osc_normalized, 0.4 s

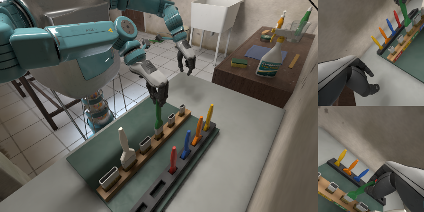R 521 -149 219, 7 -3 -100, 95 -29 8, 0, tips 15 37 123, 16 58 126, 6 45 63. L 500 166 158, 0 0 -100, -92 38 0, 14, tips 15 -26 124, 15 -68 125, 6 -43 74. Base. Camera 714 -502 562, -35 66 -67, 89 45 -3

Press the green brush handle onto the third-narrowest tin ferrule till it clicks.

[-0.005, 0.001, -0.052, 0.001, -0.001, 0.015, 0.96, -0.032, -0.214, 0.104, -0.046, 0.221, 0.120, 0.000, 0.000, 0.000, 0.000, 0.000, 0.000, 0.000, 0.000, 0.000, 0.70, 0.000, 0.000, 0.000, 0.000, 0.000, 0.000, 0.000, 0.000, 0.000, 0.000, 0.000, 0.000]
